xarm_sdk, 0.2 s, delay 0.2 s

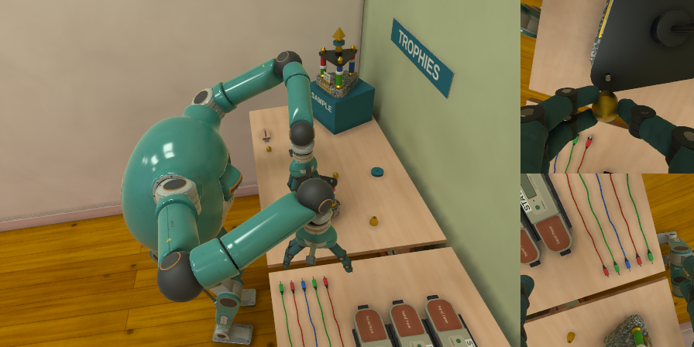R 432 -382 306, 0 1 -100, -99 14 0, 126, tips 0 -75 146, 12 74 147, -12 74 147. L 404 -40 208, 0 1 -100, 90 43 0, 14, tips 0 16 145, 12 -15 147, -12 -15 146. Base. Camera 422 -884 1056, -14 74 -66, 99 8 -11
right.set_servo_cartesian([432.4, -382.4, 305.8, -180.0, 0.4, -98.1])
right.set_gripper_position(850)
right.move_thumb(0.0, -74.9, 145.6)
right.move_index(11.5, 73.6, 146.7)
right.move_middle(-11.5, 73.6, 146.7)
left.set_servo_cartesian([403.8, -39.9, 208.3, 180.0, -0.4, 115.6])
left.set_gripper_position(95)
left.move_thumb(0.0, 16.3, 145.3)
left.move_index(11.5, -14.7, 146.9)
left.move_middle(-11.5, -14.9, 146.0)
base.move(0.0, 0.0, 0.0)

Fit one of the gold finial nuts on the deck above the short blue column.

right.set_servo_cartesian([432.6, -382.5, 307.4, -179.9, 0.5, -98.1])
left.set_servo_cartesian([403.8, -39.9, 205.3, 180.0, -0.4, 116.1])
left.set_gripper_position(0)
left.move_thumb(0.0, 7.3, 142.3)
left.move_index(11.5, -6.7, 143.9)
left.move_middle(-11.5, -8.9, 144.0)
base.move(0.1, -0.1, 0.0)
